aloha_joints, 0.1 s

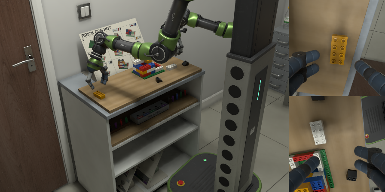R joints -28 -15 121 -27 -76 -137, 395 -105 156, 0 0 -100, -97 26 0, 52, tips 0 -35 145, 12 34 146, -12 34 146. L joints 10 12 83 -37 -85 -103, 535 367 97, 0 -4 -100, 5 100 -4, 53, tips 0 36 145, 12 -34 146, -12 -34 146. Torso joints 772. Base. Camera -683 1331 930, 58 -63 -51, -75 -66 -3
[0.182, 0.205, 1.444, -0.644, -1.489, -1.802, 0.42, 0.000, 0.036, 0.145, 0.012, -0.034, 0.146, -0.012, -0.034, 0.146, -0.497, -0.263, 2.114, -0.471, -1.330, -2.391, 0.41, 0.000, -0.035, 0.145, 0.012, 0.034, 0.146, -0.012, 0.034, 0.146, 0.772, 0.000, 0.000, 0.000]

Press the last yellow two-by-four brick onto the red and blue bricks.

[0.183, 0.205, 1.446, -0.644, -1.490, -1.803, 0.42, 0.000, 0.036, 0.145, 0.012, -0.034, 0.146, -0.012, -0.034, 0.146, -0.497, -0.262, 2.113, -0.471, -1.330, -2.391, 0.42, 0.000, -0.035, 0.145, 0.012, 0.035, 0.146, -0.012, 0.034, 0.146, 0.772, 0.000, 0.000, 0.000]
